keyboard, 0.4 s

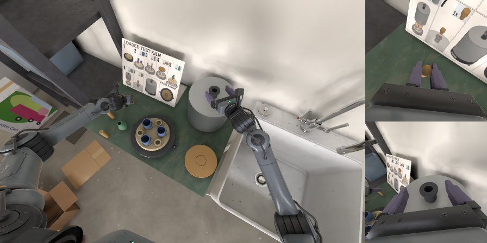R 164 575 408, -31 32 89, 95 0 33, 94. L -337 790 522, 2 75 66, 100 0 -3, 24. Base. Head 20 66. Camera 860, 0 91 41, 100 0 0

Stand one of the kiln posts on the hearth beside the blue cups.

L> d37 r52 s31 e3 x10
